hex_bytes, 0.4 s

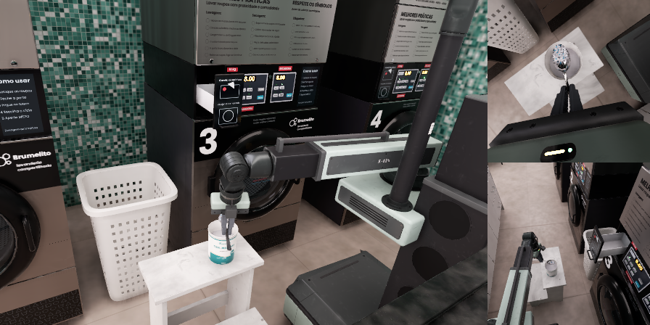R -1 656 865, -3 98 21, 99 0 16, 7. Camera 1331, 4 43 90, 100 -8 0

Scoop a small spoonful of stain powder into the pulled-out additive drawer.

8257FC84A8184A67FDFF0
